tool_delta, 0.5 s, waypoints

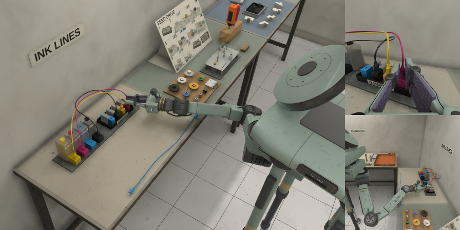R -133 1113 1222, -96 13 24, 24 -1 97, 11. Base. Camera 1192, 4 70 71, 100 -6 0

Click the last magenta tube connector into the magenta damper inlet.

R480499505500495501489 B500500500
